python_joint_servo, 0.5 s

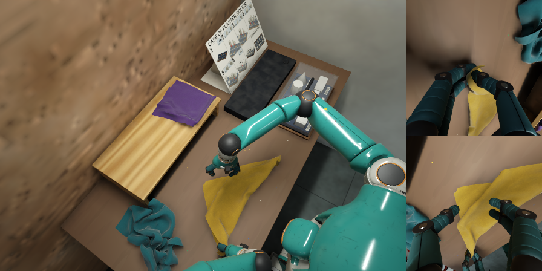R joints 86 48 -71 99 -97 85 27, 481 -106 125, 8 3 -100, -74 -67 -8, 54, tips 0 -36 146, 12 35 147, -12 35 146. L joints 104 39 -124 140 -148 75 143, 335 121 34, 51 0 -86, 86 2 51, 0, tips 0 1 144, 12 -4 147, -12 -4 148. Torso joints 478. Base. Camera 278 268 1121, 31 -41 -86, -83 -55 -4
right.servo_j([1.498, 0.843, -1.238, 1.725, -1.688, 1.479, 0.464])
right.gripper.move(0.054)
right.move_thumb(0.000, -0.036, 0.146)
right.move_index(0.012, 0.035, 0.147)
right.move_middle(-0.012, 0.035, 0.146)
left.servo_j([1.822, 0.673, -2.163, 2.446, -2.578, 1.309, 2.490])
left.gripper.move(0.000)
left.move_thumb(0.000, 0.001, 0.144)
left.move_index(0.012, -0.004, 0.147)
left.move_middle(-0.012, -0.004, 0.148)
torso.move(0.478)
base.move(0.000, 0.000, 0.000)

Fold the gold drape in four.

right.servo_j([1.515, 0.617, -1.281, 1.396, -1.672, 1.469, 0.190])
left.servo_j([1.823, 0.672, -2.162, 2.447, -2.577, 1.310, 2.490])
left.move_thumb(0.000, -0.021, 0.129)
left.move_index(0.012, 0.016, 0.136)
left.move_middle(-0.012, 0.018, 0.136)
